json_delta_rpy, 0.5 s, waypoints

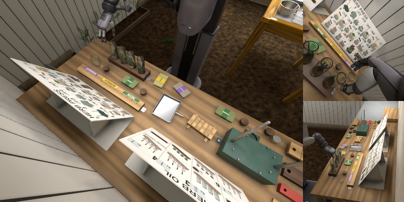R 463 -262 162, 0 0 -100, 100 -2 0, 50, tips 13 8 105, 20 70 105, 5 71 105, -8 34 55. Base. Camera 863 277 652, -40 -28 -87, -58 82 0

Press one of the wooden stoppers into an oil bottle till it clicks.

{"arm": {"position": {"x": 47.5, "y": 5.9, "z": 12.8}, "rotation": {"roll": 0.1, "pitch": 0.0, "yaw": -19.6}, "grip": 0.62, "thumb": {"thumb_x": 0.3, "thumb_y": 0.0, "thumb_z": -0.4}, "index": {"index_x": 0.0, "index_y": -0.2, "index_z": 0.0}, "middle": {"middle_x": 0.0, "middle_y": 0.6, "middle_z": 0.0}, "ring": {"ring_x": 0.0, "ring_y": 0.1, "ring_z": -0.6}}, "base": {"forward": 0.0, "left": 0.1, "turn_left": 0.0}}
